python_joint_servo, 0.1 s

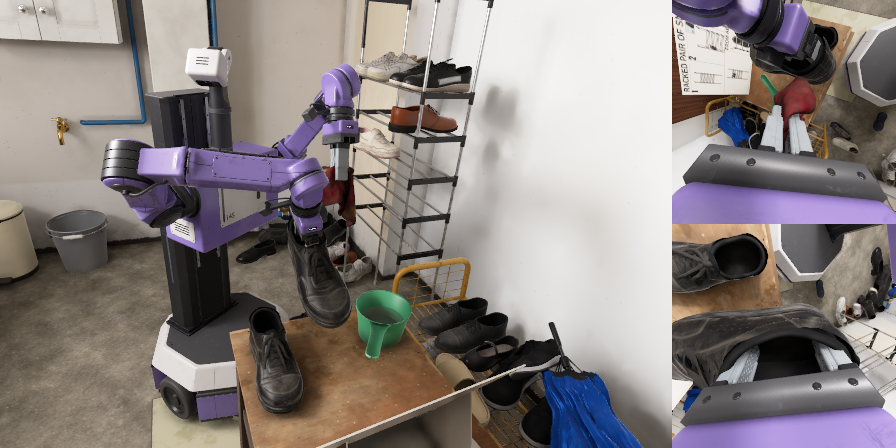R joints 140 38 50 96 0 -97 15, 450 -131 808, -21 33 -92, -77 53 36, 74. L joints 143 10 71 70 108 100 -95, 478 -42 964, 22 -26 -94, -82 47 -32, 10. Torso joints 419. Base. Camera 951 -834 1277, -46 77 -43, 84 54 6
right.servo_j([2.451, 0.659, 0.876, 1.669, 0.002, -1.700, 0.256])
right.gripper.move(0.074)
left.servo_j([2.494, 0.179, 1.248, 1.225, 1.887, 1.743, -1.653])
left.gripper.move(0.010)
torso.move(0.419)
base.move(0.000, 0.000, 0.000)

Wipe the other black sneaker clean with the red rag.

right.servo_j([2.455, 0.684, 0.894, 1.587, 0.161, -1.822, 0.262])
right.gripper.move(0.094)
left.servo_j([2.602, 0.176, 1.312, 1.217, 1.915, 1.741, -1.477])
left.gripper.move(0.006)
